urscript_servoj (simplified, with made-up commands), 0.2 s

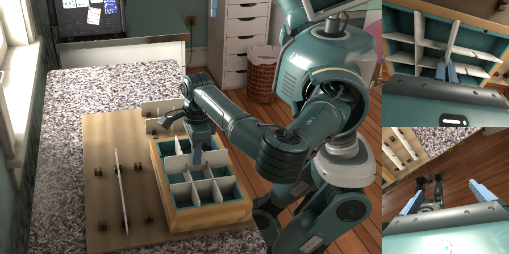R joints 144 55 -106 101 -54 113 -135, 360 -280 325, 0 0 -100, 6 -100 0, 110. L joints 108 66 -100 124 -81 91 -104, 367 262 98, 0 0 -100, 32 -95 0, 3. Torso joints 390. Base. Camera 286 1167 773, 9 -84 -54, -99 -11 0
right: servoj([2.5113, 0.9665, -1.8439, 1.7603, -0.9475, 1.9654, -2.3533])
right: rq_move(0)
left: servoj([1.8847, 1.1496, -1.7472, 2.1637, -1.4087, 1.5929, -1.8125])
left: rq_move(247)
set_torso([0.390])
set_base([0.000, 0.000, 0.0000])

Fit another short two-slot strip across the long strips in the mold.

left: servoj([1.8745, 1.1504, -1.7526, 2.1657, -1.4200, 1.5831, -1.8126])
left: rq_move(254)
